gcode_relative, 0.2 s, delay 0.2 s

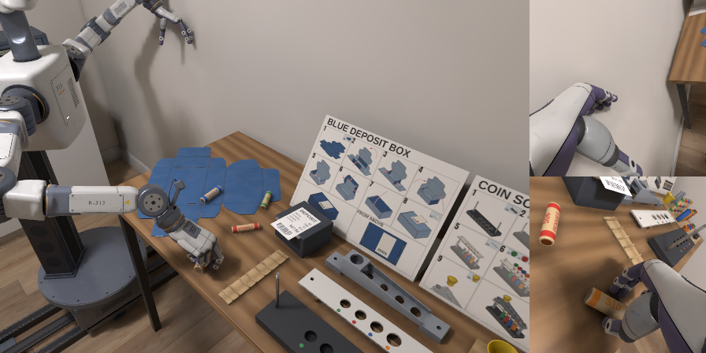R 571 -531 797, 0 0 -100, 94 -35 0, 37, tips 15 19 124, 24 71 126, 7 72 125, -10 40 61, -22 40 55. L 434 408 1093, 5 -13 -99, -99 11 -6, 96, tips 15 12 123, 21 -106 124, 4 -106 125, -13 -106 122, -23 -98 105. Base. Camera 678 -1221 1553, 6 81 -58, 100 -8 0

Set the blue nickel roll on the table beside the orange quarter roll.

T1 G91 G1 X-2.3 Y27.7 Z21.7 A-0.1 B0.1 C-1.7 S40.9
T1 M100 (thumb) 0.1 -2.1 -0.2
T1 M100 (index) 0.0 4.0 0.0
T1 M100 (middle) -0.1 2.6 -0.1
T1 M100 (ring) 0.2 -0.4 1.3
